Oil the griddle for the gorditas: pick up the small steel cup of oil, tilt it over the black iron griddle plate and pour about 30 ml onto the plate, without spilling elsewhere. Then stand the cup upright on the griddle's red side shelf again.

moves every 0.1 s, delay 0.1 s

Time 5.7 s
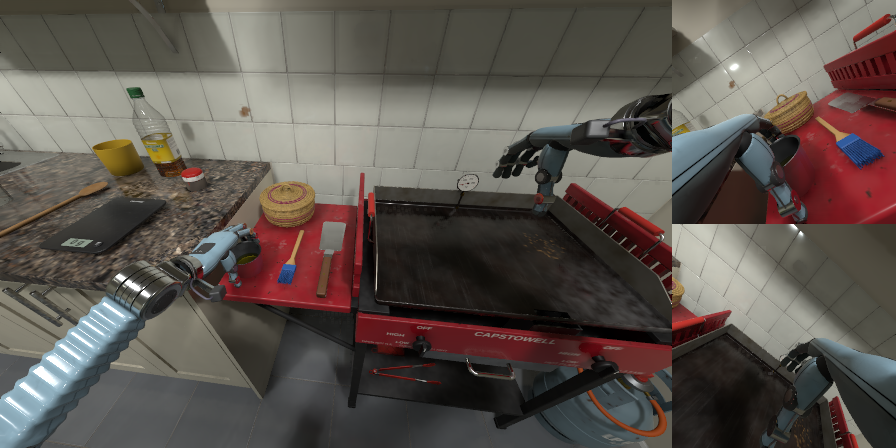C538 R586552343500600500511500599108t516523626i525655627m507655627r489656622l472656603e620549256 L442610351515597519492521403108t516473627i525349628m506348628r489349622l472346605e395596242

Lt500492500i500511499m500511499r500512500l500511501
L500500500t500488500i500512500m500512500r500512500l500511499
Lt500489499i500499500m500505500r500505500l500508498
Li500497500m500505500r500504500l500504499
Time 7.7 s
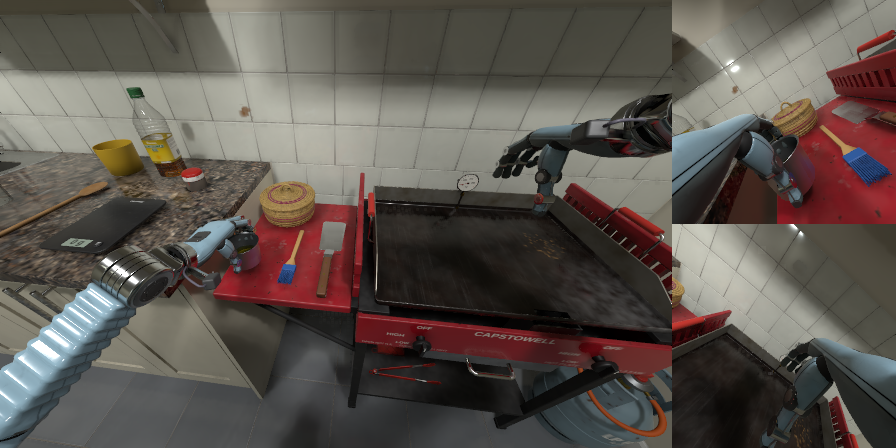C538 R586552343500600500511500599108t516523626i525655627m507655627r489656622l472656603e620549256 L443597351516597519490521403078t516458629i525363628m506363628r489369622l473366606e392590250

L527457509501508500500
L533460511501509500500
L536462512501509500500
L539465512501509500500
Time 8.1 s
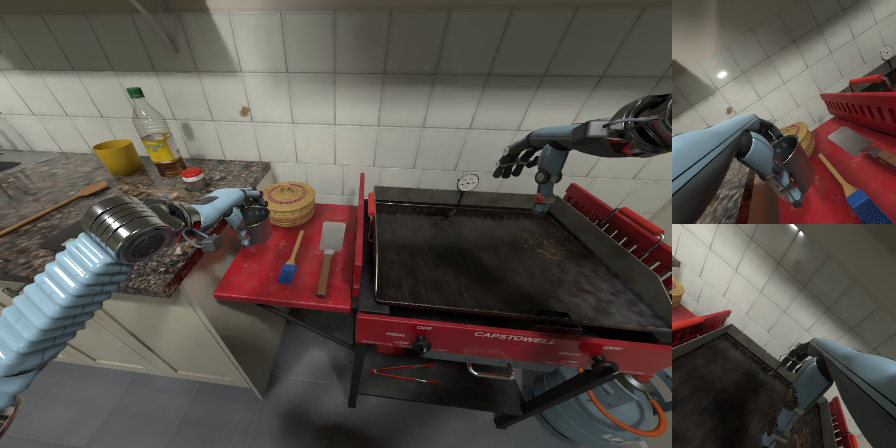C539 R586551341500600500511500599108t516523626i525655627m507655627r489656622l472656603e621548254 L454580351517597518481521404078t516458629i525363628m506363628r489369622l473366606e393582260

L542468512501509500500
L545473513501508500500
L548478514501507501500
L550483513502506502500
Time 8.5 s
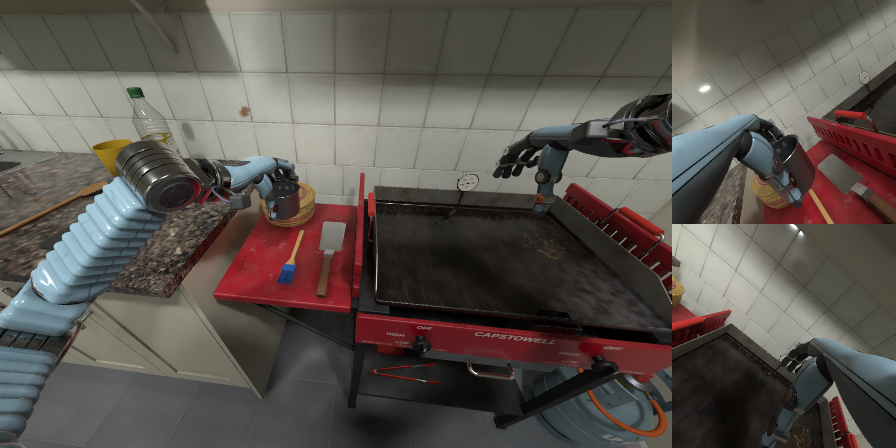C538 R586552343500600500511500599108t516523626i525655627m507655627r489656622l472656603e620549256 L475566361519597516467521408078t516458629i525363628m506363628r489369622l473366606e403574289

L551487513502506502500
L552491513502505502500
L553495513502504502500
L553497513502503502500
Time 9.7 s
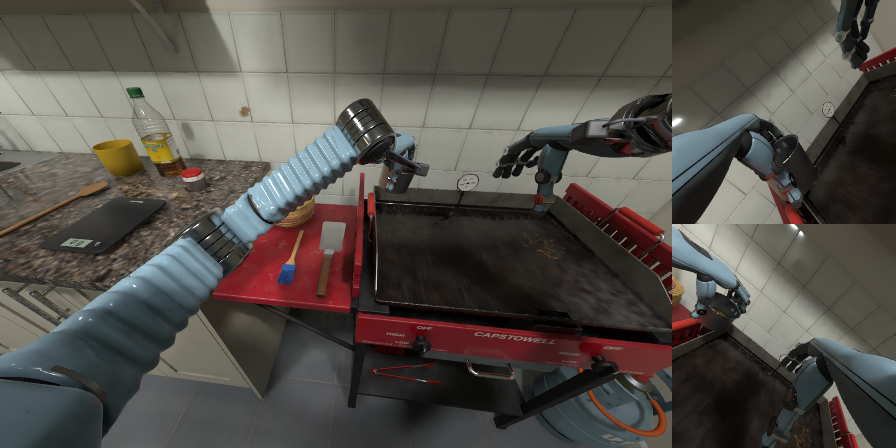C539 R586551341500600500511500599108t516523626i525655627m507655627r489656622l472656603e621548254 L543564376502597523448521417078t516458629i525363628m506363628r489369622l473366606e460559311

L534535506509502514500
L525537504510502514500
L519537502510502514500
L514533501508501512500
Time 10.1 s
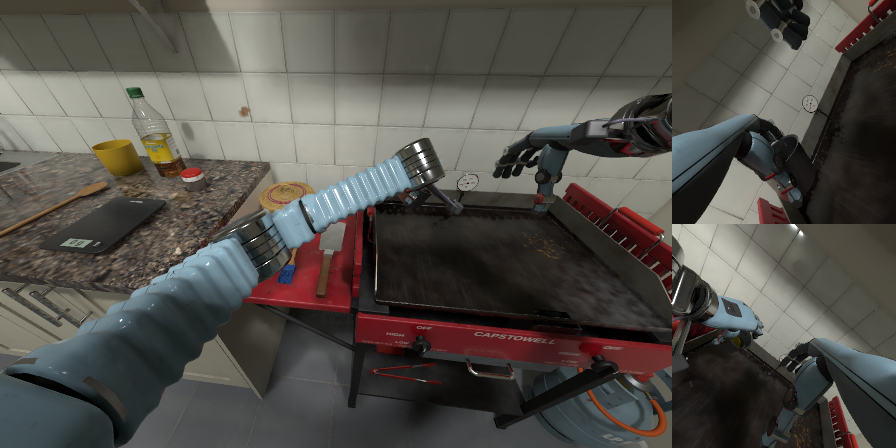C539 R586551341500600500511500599108t516523626i525655627m507655627r489656622l472656603e621548254 L556578380482591536441519421078t516458629i525363628m506363628r489369622l473366606e473561309

L510527500507501510500
L506520499505501507500
L504512499503501504500
L502506499501500502500i499513500m501510499r500501500
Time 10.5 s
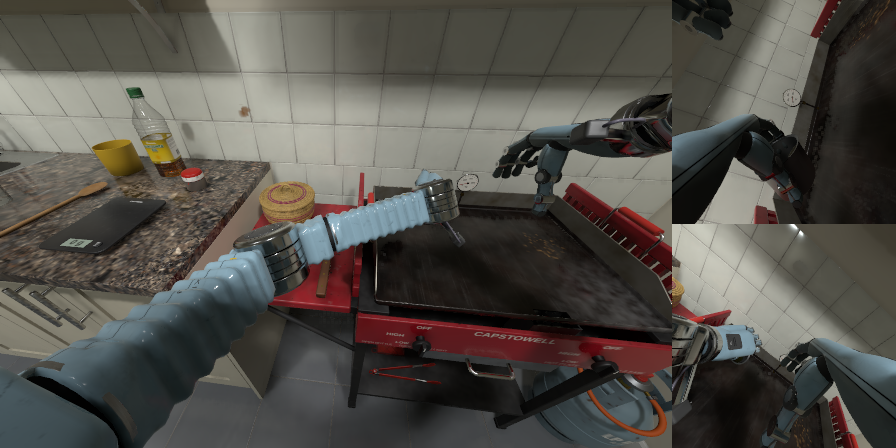C539 R586551341500600500511500599108t516523626i525655627m507655627r489656622l472656603e621548254 L559589380470584544438518424078t516458629i525363628m506364628r489369622l473366606e478563307

hold
hold
hold
hold
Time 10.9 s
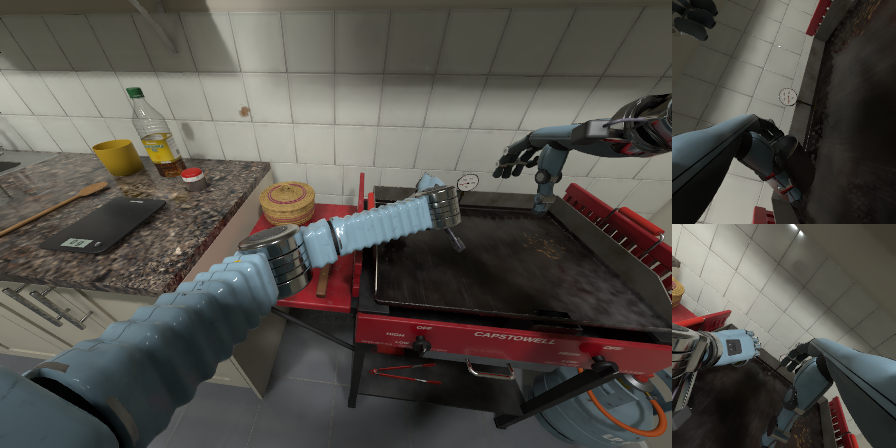C539 R586551341500600500511500599108t516523626i525655627m507655627r489656622l472656603e621548254 L560590380469584545438517424078t516457629i525363627m507363627r489369622l473366606e479563306

hold
L500498499501500502500
L501497499503500504500
L502496498505500507500
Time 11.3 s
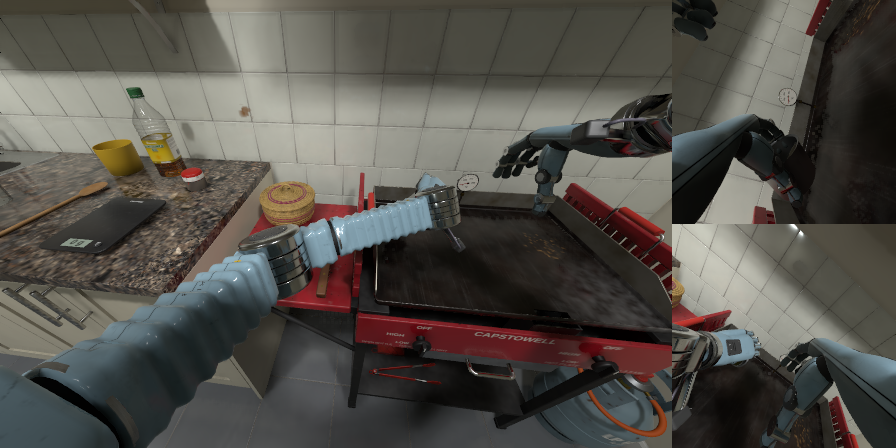C539 R586551341500600500511500599108t516523626i525655627m507655627r489656622l472656603e621548254 L560589380467583545437517424078t516457629i525363627m507363627r489369622l473366606e479563306

L502495498506500510500
L502495498508500513500e511490499
L503495497508500513500e512490498
L503495497508500512500
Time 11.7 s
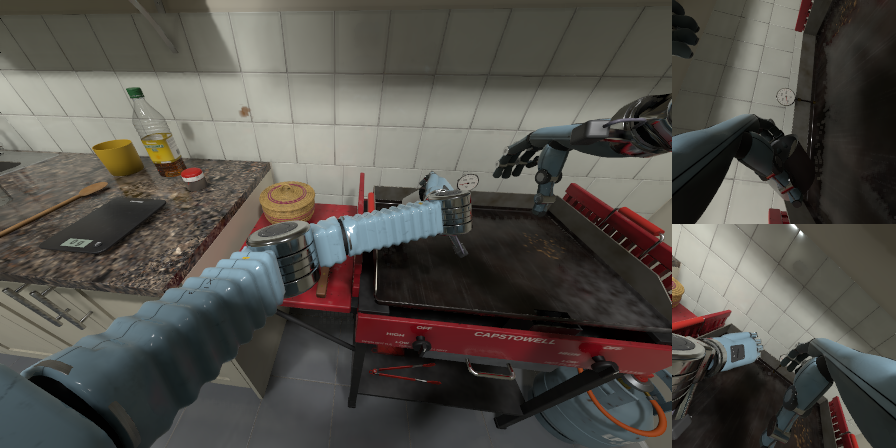C539 R586551341500600500511500599108t516523626i525655627m507655627r489656622l472656603e621548254 L560587380454571554435514426078t516457629i525363627m507363627r489369622l473366606e484559306

L503495498507500511500
L502497498505500508500
L501497499503500505500
hold
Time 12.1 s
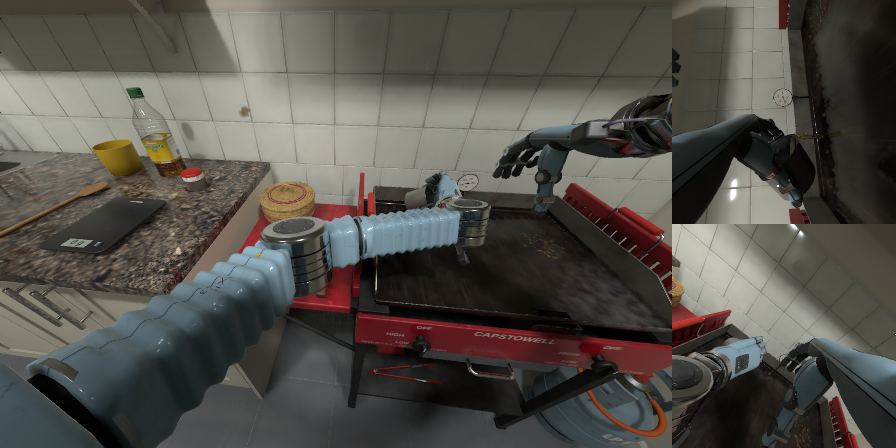C538 R586552343500600500511500599108t516523626i525655627m507655627r489656622l472656603e620549256 L561586382445559560432511427078t516457629i525363627m507363627r489369622l473366606e487559307

L500499499500500501500
hold
hold
hold
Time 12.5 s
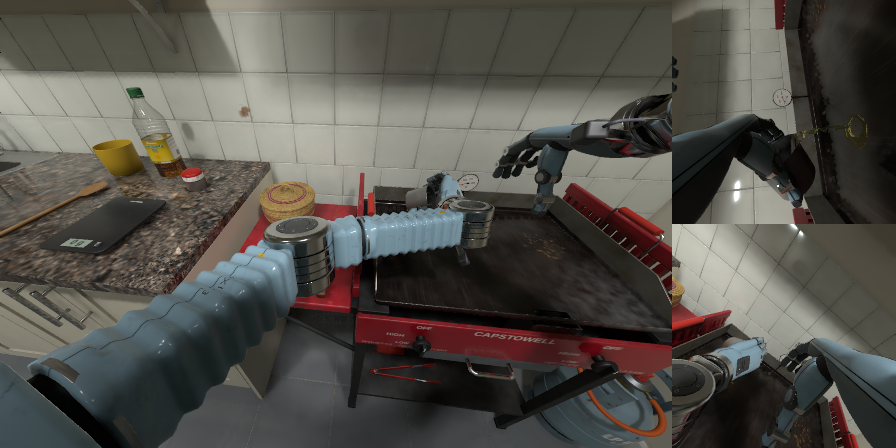C539 R586551341500600500511500599108t516523626i525655627m507655627r489656622l472656603e621548254 L561585380444557560433510427078t516457629i525363627m507363627r489369622l473366606e488558304

hold
hold
hold
hold
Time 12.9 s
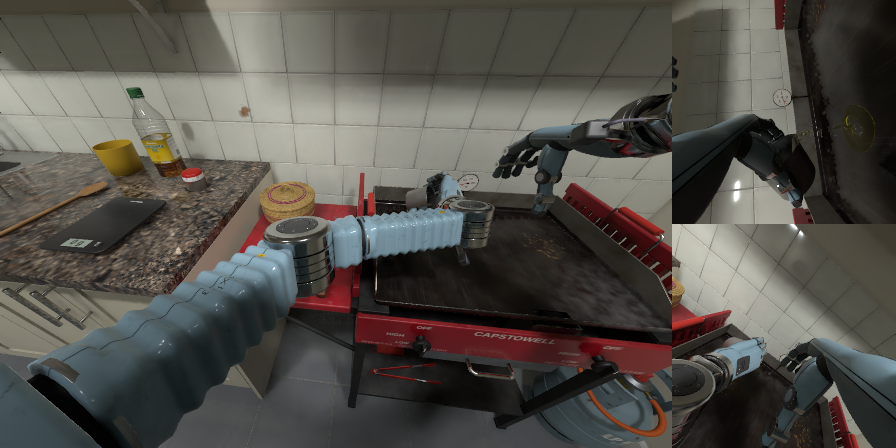C539 R586551341500600500511500599108t516523626i525655627m507655627r489656622l472656603e621548254 L561585380444558560433511427078t516457629i525363627m507363627r489369622l473366606e488558304

hold
L499500500499500497500
L498501501497500494500
L496502501494500491500
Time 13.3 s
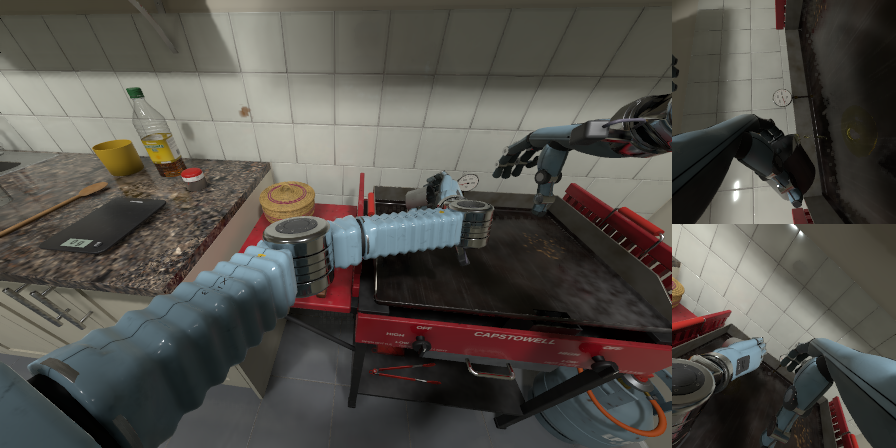C538 R586552343500600500511500599108t516523626i525655627m507655627r489656622l472656603e620549256 L561587382446560559433512427078t516457629i525363627m507363627r489369622l473366606e486559307

L496503502492500487500
L495504502491500485500
L496505502491500485500
L496504502492500487500
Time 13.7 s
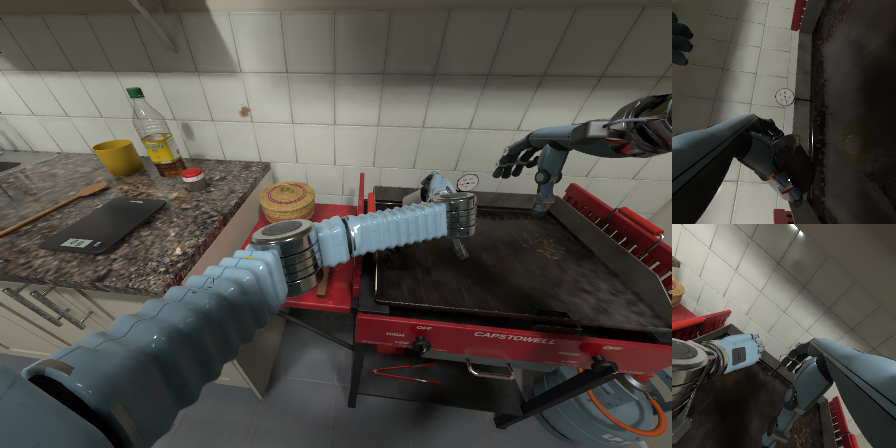C538 R586552343500600500511500599108t516523626i525655627m507655627r489656622l472656603e620549256 L560589383460576551435515425078t516457629i525363627m507363627r489369622l473366606e480563309

L498503501494500489500
L498502500497500494500
hold
L500499499500500500500
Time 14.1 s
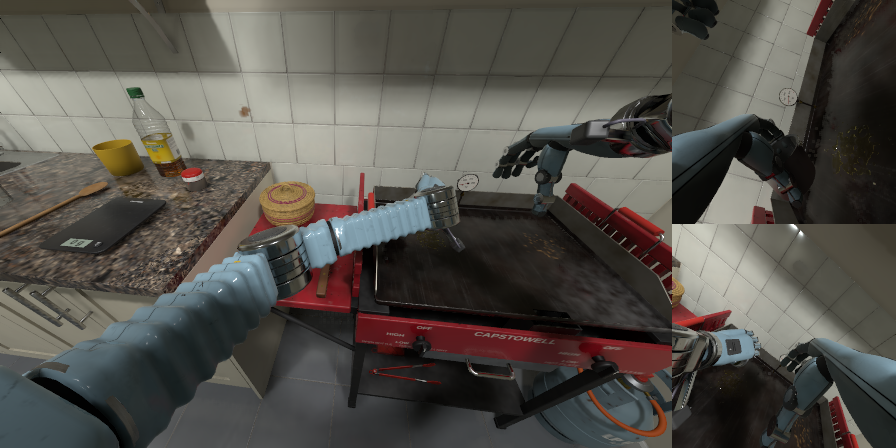C539 R586551341500600500511500599108t516523626i525655627m507655627r489656622l472656603e621548254 L560590380470585544438518424078t516457629i525363627m507363627r489369622l473366606e478564306

hold
hold
L498497500499500499500
L497493500498500497500
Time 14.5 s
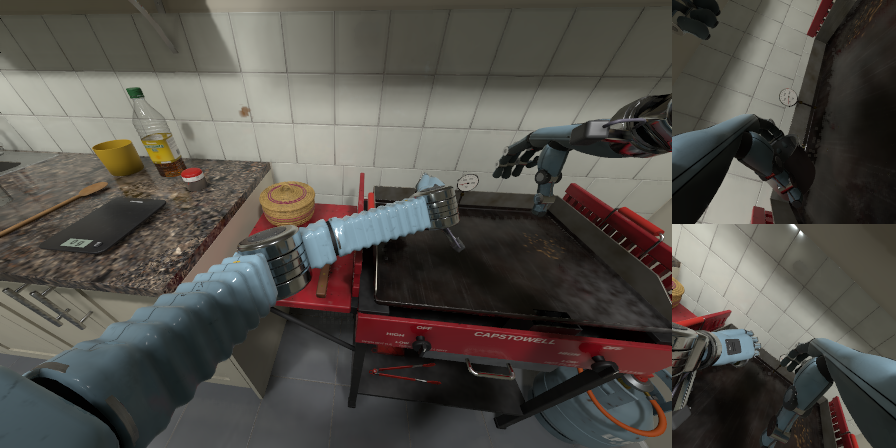C539 R586551341500600500511500599108t516523626i525655627m507655627r489656622l472656603e621548254 L560590380470585544438518424078t516457629i525363627m507363627r489369622l473366606e478563306

L495487499497500495500e491495505
L493481499496500492500e487494506
L490474499494500489500
L486469498493499487500
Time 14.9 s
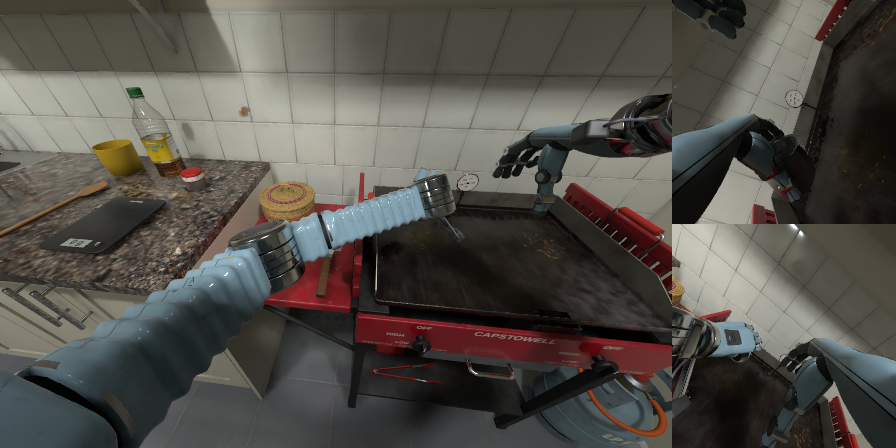C539 R586551341500600500511500599108t516523626i525655627m507655627r489656622l472656603e621548254 L558583380479590539440519423078t516457629i525363627m507363627r489369622l473366606e472561309

L481466496492499485500
L475465494491499484500
L466467492491498485500
L458471490492497486500
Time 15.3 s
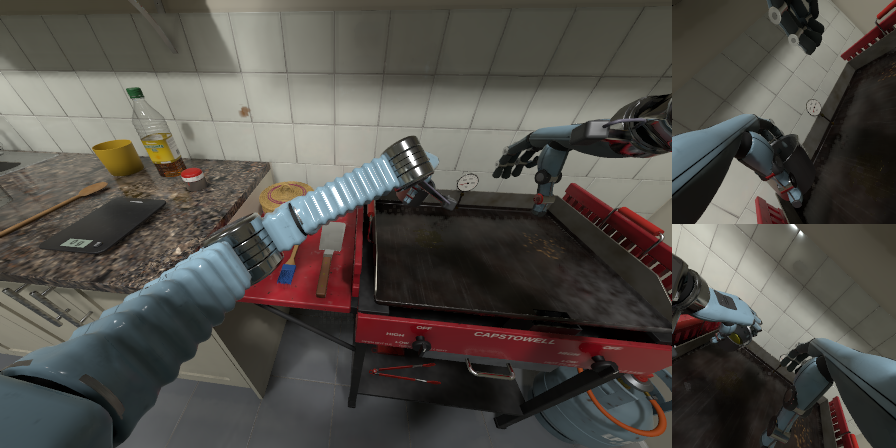C539 R586551341500600500511500599108t516523626i525655627m507655627r489656622l472656603e621548254 L549569377500596527446523419078t516457629i525363627m507363627r489369622l473366606e460562310

L452478488494497489500e457507498
L449486487496497492500e455508495
L448493486497497495500
L447498486498497498500t501487501i498513501m500510499
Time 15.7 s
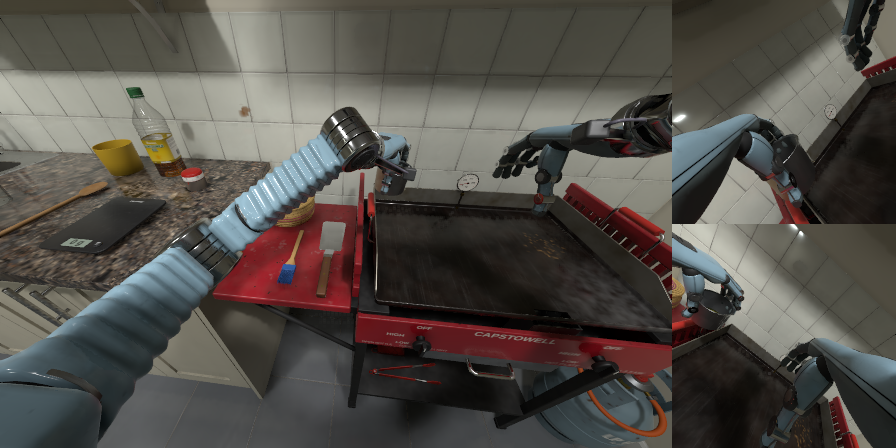C539 R586551341500600500511500599108t516523626i525655627m507655627r489656622l472656603e621548254 L529561372514597520453525415078t516457629i525363627m507363627r489369622l473366606e441566308

L447500486499497499500
L447501486499497499500
L447501486498496499500
L447503486498496500500
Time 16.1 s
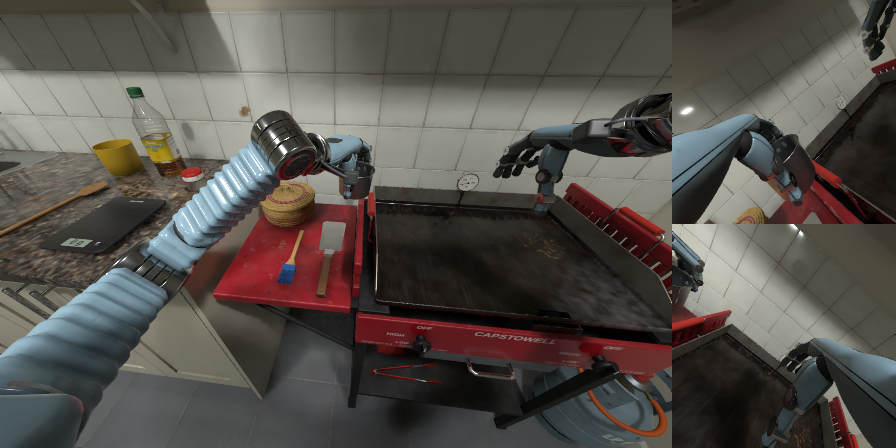C539 R586551341500600500511500599108t516523626i525655627m507655627r489656622l472656603e621548254 L506561365516597520458525413076t517456630i525363627m506363627r489369622l473366606e422570299

L447505486499496500500
L448508486499496499500
L449512486498495499500
L450516486499493500500
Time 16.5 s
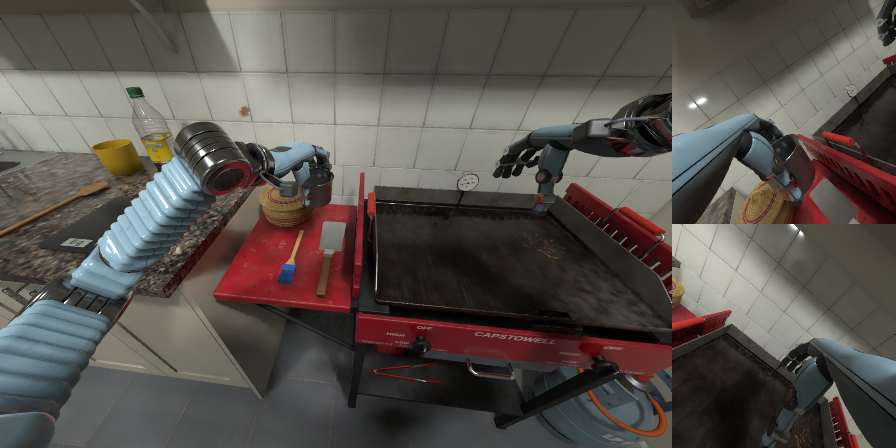C539 R586551341500600500511500599108t516523626i525655627m507655627r489656622l472656603e621548254 L483563359517596520464525410076t517456630i525363627m506363627r489369622l473366606e404573285

L452521486499492500500
L455526486499492500500
L459533486499490500500
L462538487499489500500
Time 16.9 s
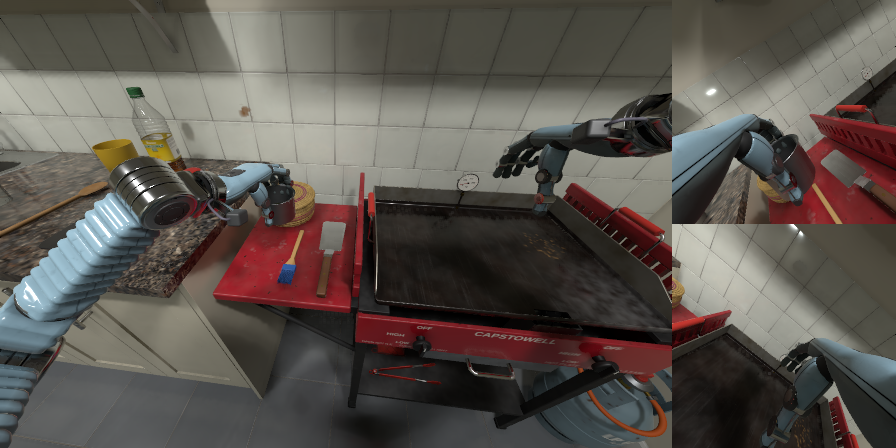C539 R586551341500600500511500599108t516523626i525655627m507655627r489656622l472656603e621548254 L463573353515597521475525406076t517456630i525363627m506363627r489369622l473366606e393579265

L466541488500490500500
L470543489500490501500t499489500
L478544492499492501500
L486543495499495500500
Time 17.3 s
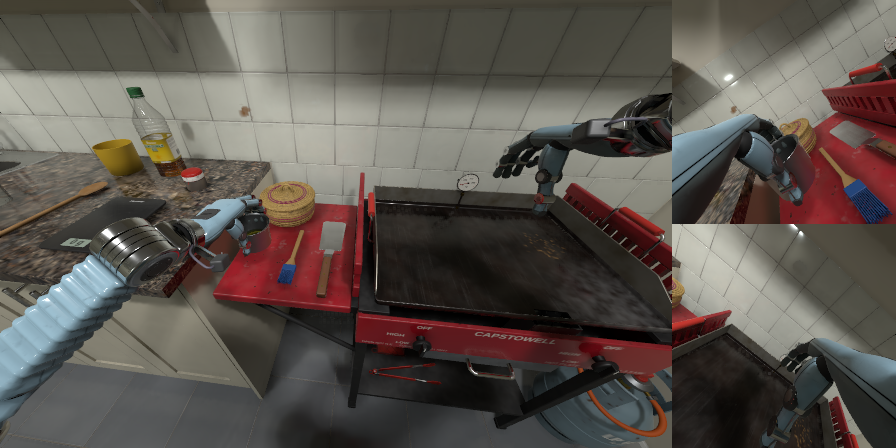C539 R586551341500600500511500599108t516523626i525655627m507655627r489656622l472656603e621548254 L448591348512596523489525404076t517456630i525363627m506363627r489369622l473366606e393588247

L492537497
L497529498500499501500
L500519499
L500511500
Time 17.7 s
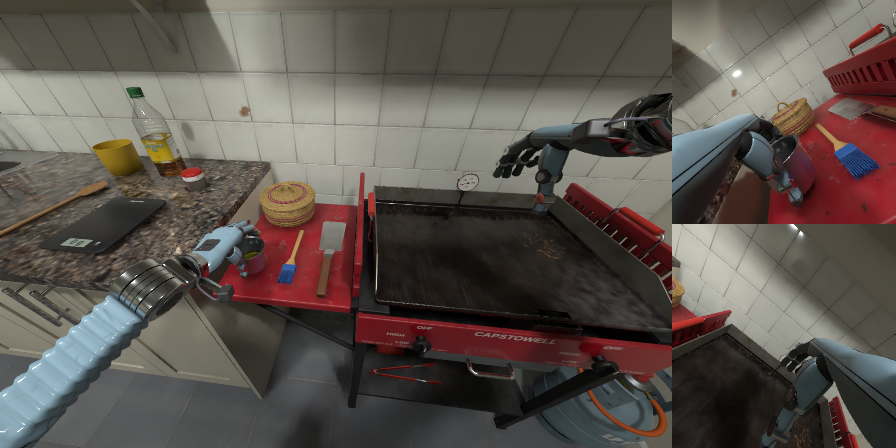C539 R586551341500600500511500599108t516523626i525655627m507655627r489656622l472656603e621548254 L446607347511597523492524403077t516456629i525363627m506363627r489369622l473366606e396594239

L500505500
hold
hold
hold
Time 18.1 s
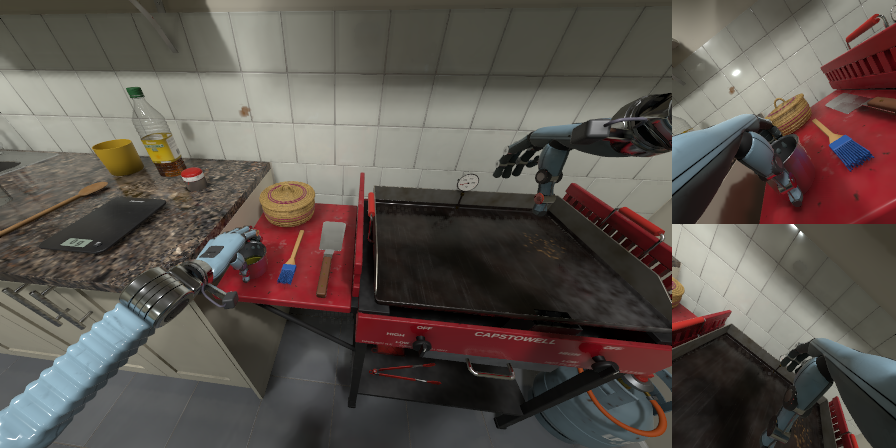C539 R586551341500600500511500599108t516523626i525655627m507655627r489656622l472656603e621548254 L446609347511597523492524403077t516456629i525363627m506363627r489369622l473366606e397595239

Lt500494500i499507501m500505500
Lt499500500i500500501m500500501r500500501
Lt500501501i500498500m500498500r500498500l500498500
Lt500503500i500496500m500496500r500496500l500495500
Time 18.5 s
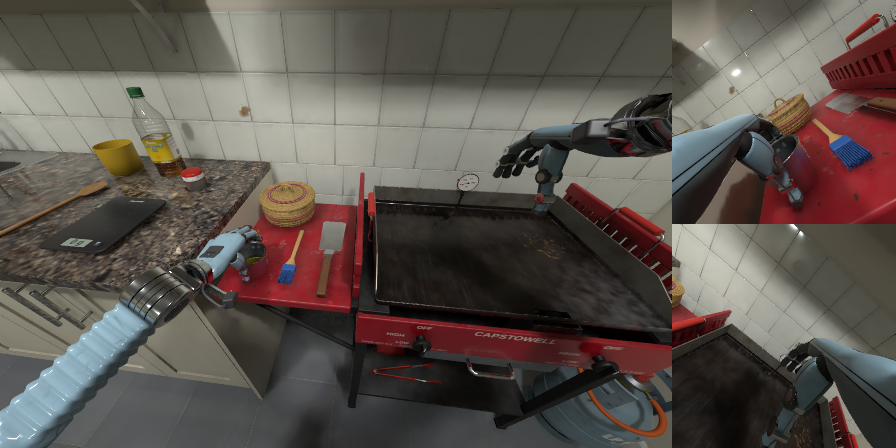C539 R586551341500600500511500599108t516523626i525655627m507655627r489656622l472656603e621548254 L446609347511597523492524403080t516458629i525361628m506362628r489369623l473366606e397594239

Lt500509499i500490500m500489500r500487500l500487500
Lt500515497i500488500m500489500r500487499l500486501
Li500493499m500493499r500488499l500488499
Lt500506498i500499499m500498499r500493500l501497501
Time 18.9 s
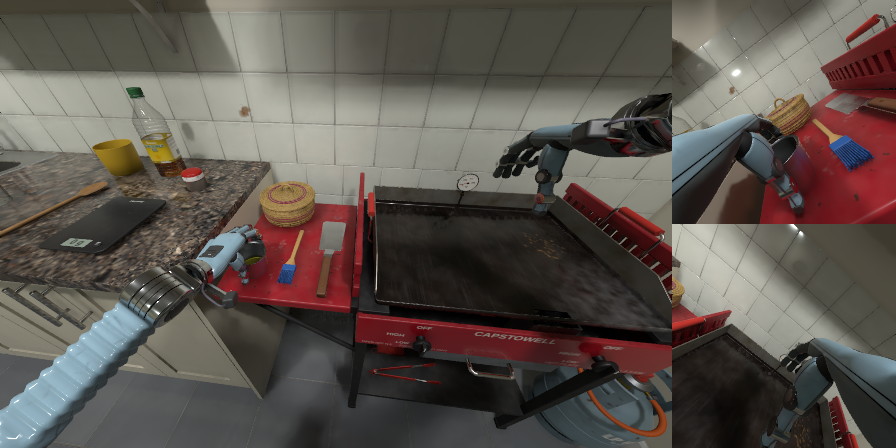C539 R586551341500600500511500599108t516523626i525655627m507655627r489656622l472656603e621548254 L446609347511597523492524403101t516468628i525350628m506351628r489356622l472350606e396594239

L499499499t500508499i500495500m500494500r500492500l501498499
L499495498r500493500l500497498
L499489497r500494500l499496497
L498482496t500503499
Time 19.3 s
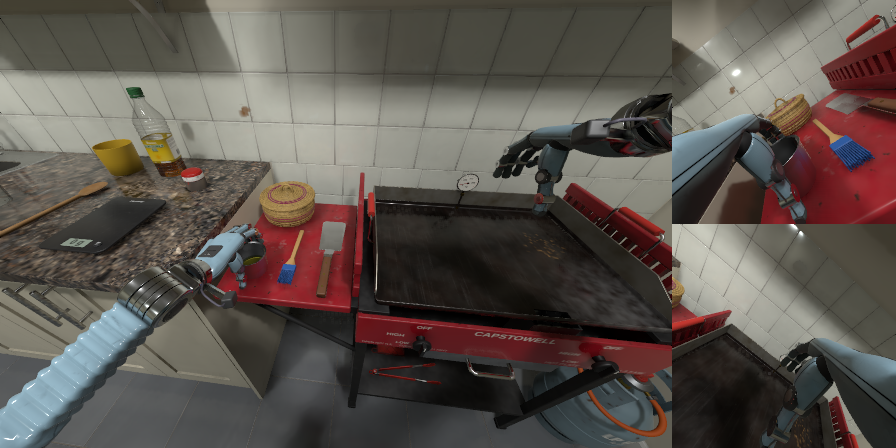C539 R586551341500600500511500599108t516523626i525655627m507655627r489656622l472656603e621548254 L445607346511597523492524403108t516477627i525345627m506346627r488347622l473346605e396593239

L496475494e488485504
L495467493t501500500
L493463493t501499500
L491463493
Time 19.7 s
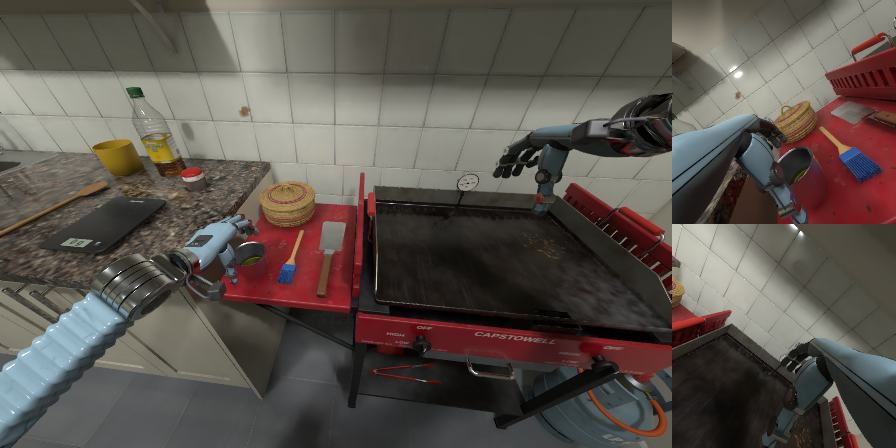C539 R586551341500600500511500599108t516523626i525655627m507655627r489656622l472656603e621548254 L444597344511597523492524403108t516478626i525345627m506345627r488344622l472344603e391588241

L491466494
L492472496
L494480497
L496488498
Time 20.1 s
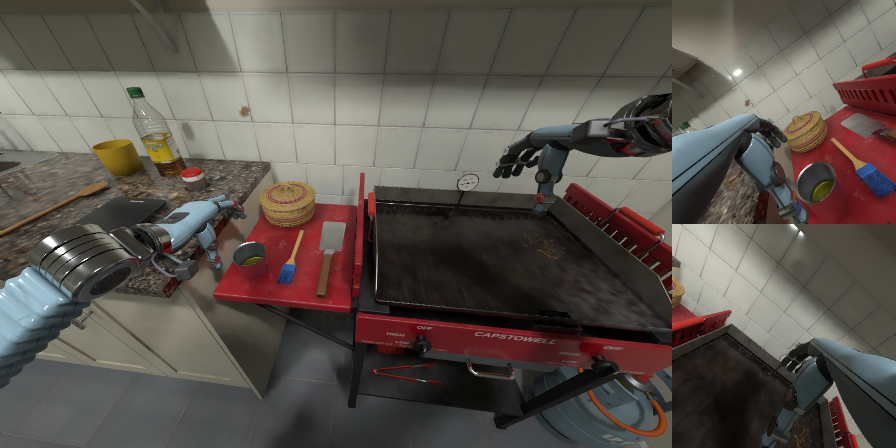C538 R586552343500600500511500599108t516523626i525655627m507655627r489656622l472656603e620549256 L439582345511597523492524403108t517477626i525345627m506345627r488344622l472344603e384579247

L498493499
hold
hold
hold
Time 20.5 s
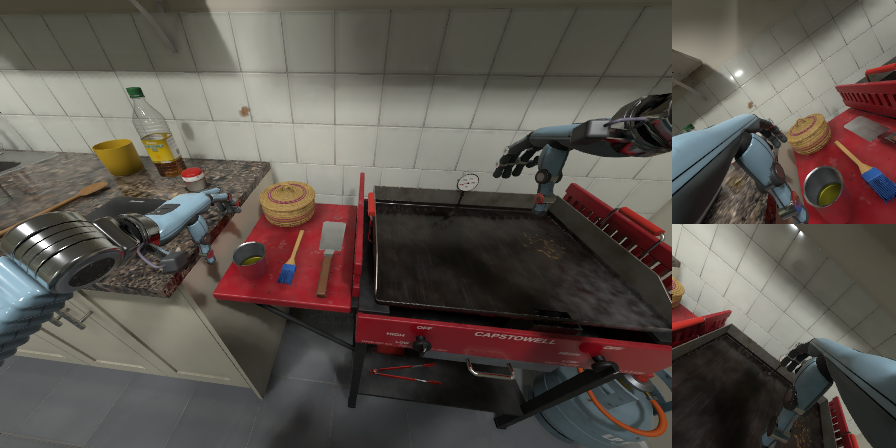C539 R586551341500600500511500599108t516523626i525655627m507655627r489656622l472656603e621548254 L439579341511597523492524403108t517477626i525345627m506345627r488344622l472344603e385577243

hold
hold
hold
hold
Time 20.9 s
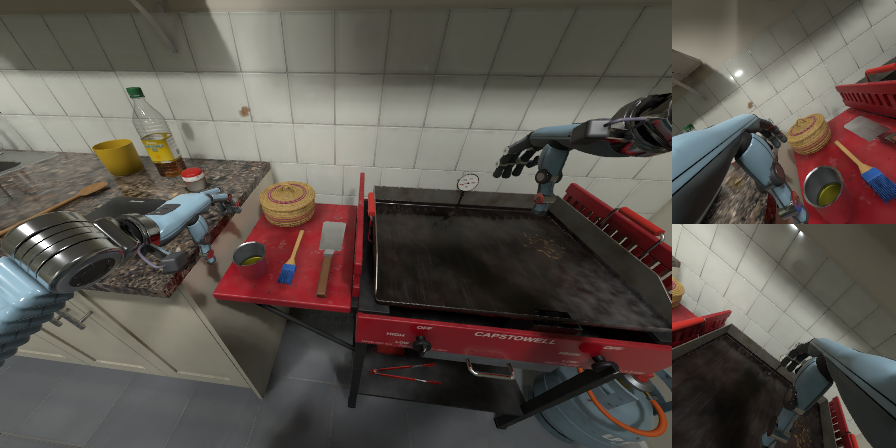C539 R586551341500600500511500599108t516523626i525655627m507655627r489656622l472656603e621548254 L439579341511597523492524403108t517477626i525345627m506345627r488344622l472344603e385577243

hold
hold
hold
hold
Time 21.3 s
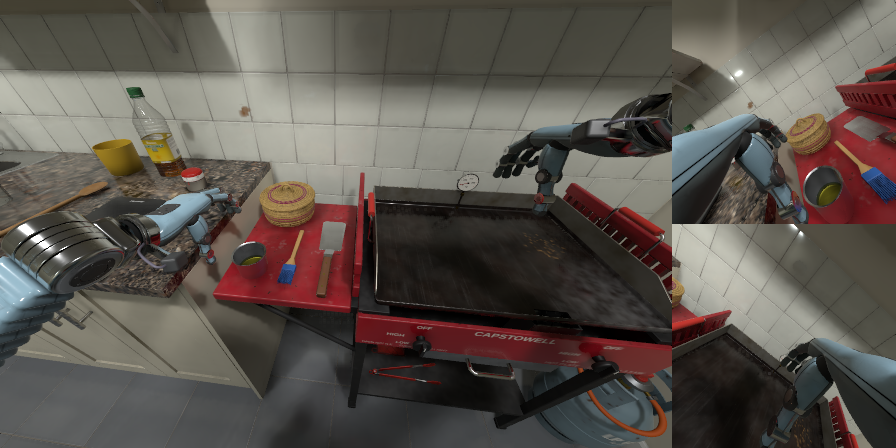C539 R586551341500600500511500599108t516523626i525655627m507655627r489656622l472656603e621548254 L439579341511597523492524403108t517477626i525345627m506345627r488344622l472344603e385577243

hold
hold
hold
hold
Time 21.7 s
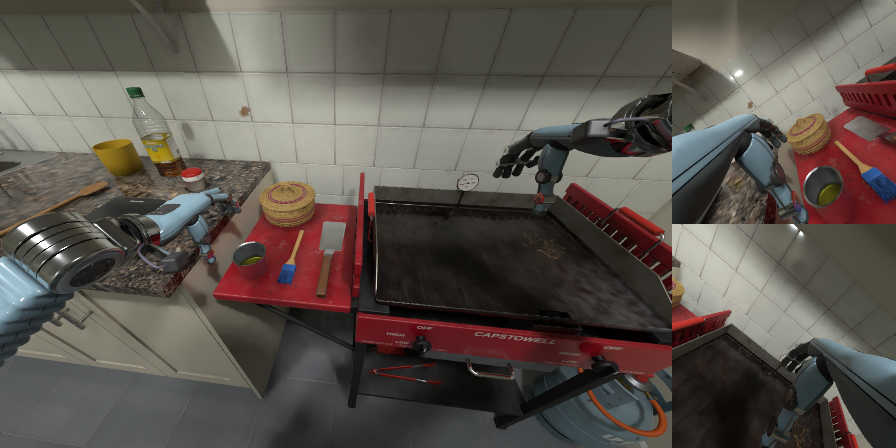C539 R586551341500600500511500599108t516523626i525655627m507655627r489656622l472656603e621548254 L439579341511597523492524403108t517477626i525345627m506345627r488344622l472344603e385577243

done
